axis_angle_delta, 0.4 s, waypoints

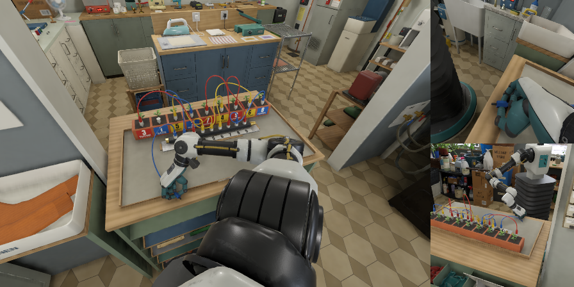R 306 -324 2, -30 19 -94, 64 77 -5, 2, tips 18 33 106, 19 58 108, 7 43 71, -10 40 63, -21 40 57. Base. Head -64 45. Camera 35 -78 644, 30 -63 -71, -90 -44 2

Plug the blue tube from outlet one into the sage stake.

position: 0.3 -1.0 1.4; rotation: 0.05 1.00 0.05 0.4; gripper: 0.0; thumb: 0.1 0.6 -0.3; index: 0.1 -0.6 -0.3; middle: 0.0 0.0 -0.5; ring: 0.0 0.0 -0.5; little: 0.0 0.0 -0.3
base: 0.0 0.0 0.0
